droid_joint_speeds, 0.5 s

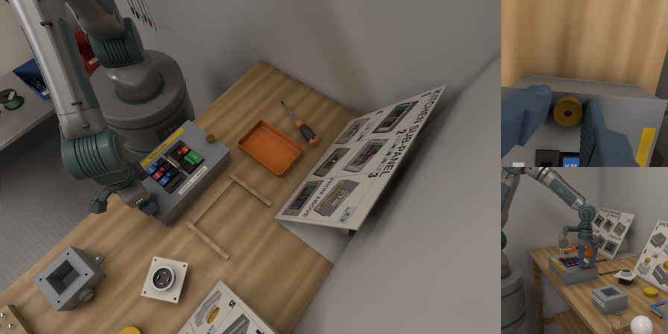R joints 33 20 111 -3 54 -113, 414 -262 83, -11 1 -99, -99 14 11, 33. Torso joints 103. Base. Camera 781 -261 713, -30 34 -89, 76 65 -1

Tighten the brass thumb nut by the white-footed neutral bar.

[-0.03, -0.01, 0.02, -0.11, -0.08, -1.02, 1.00, 0.000, 0.000, 0.000, 0.000]
